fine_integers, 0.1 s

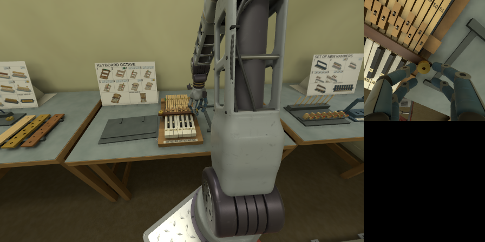R 704 -266 101, -7 0 -100, 7 -100 0, 31, tips 18 -24 147, 18 24 147, -18 23 146, -18 -23 147. Base. Head -35 43. Camera 289 142 542, 60 -42 -68, -58 -82 0
70428,-26600,10129,31353,1168,-1175,3124,1786,-2373,14668,1842,2351,14691,-1842,2296,14646,-1842,-2303,14655,0,0,0,-6139,7424

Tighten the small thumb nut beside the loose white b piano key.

70818,-27434,10127,29828,9338,-1039,3102,1784,-2381,14666,1842,2313,14682,-1842,2299,14655,-1842,-2294,14670,1,2,1,-6137,7425
